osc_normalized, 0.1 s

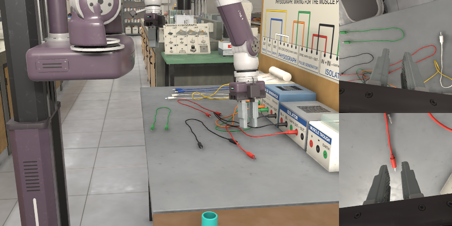R 479 -99 872, 4 -17 -99, 97 23 0, 23. L 241 467 1049, -1 -18 -98, 42 89 -17, 24. Base. Camera 137 -1154 1217, 10 96 -28, 99 -10 -1

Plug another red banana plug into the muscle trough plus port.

[0.000, 0.000, 0.000, 0.000, 0.000, 0.000, 0.51, 0.000, 0.000, 0.000, 0.000, 0.000, 0.000, 0.49, -0.005, -0.042, -0.001]
